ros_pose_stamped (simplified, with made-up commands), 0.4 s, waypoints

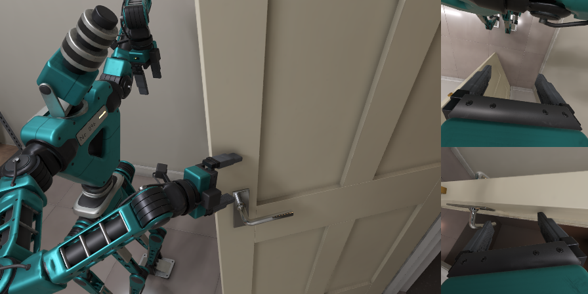R 560 -154 1237, 50 78 -37, 8 38 92, 94. L 211 190 1251, 0 0 -100, 0 100 0, 94. Camera 676 -608 1757, -21 71 -67, 97 25 -4
right_pose: {position: {x: 0.5598, y: -0.1539, z: 1.2369}, orientation: {x: 0.179, y: 0.807, z: 0.529, w: 0.194}}
right_gripper: {position: 0.0940}
left_pose: {position: {x: 0.2112, y: 0.1897, z: 1.2511}, orientation: {x: 0.000, y: -1.000, z: 0.000, w: 0.000}}
left_gripper: {position: 0.0940}

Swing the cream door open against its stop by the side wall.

right_pose: {position: {x: 0.5113, y: -0.0626, z: 1.2379}, orientation: {x: 0.163, y: 0.799, z: 0.551, w: 0.175}}
left_pose: {position: {x: 0.2110, y: 0.1898, z: 1.2513}, orientation: {x: 0.000, y: -1.000, z: 0.000, w: 0.000}}
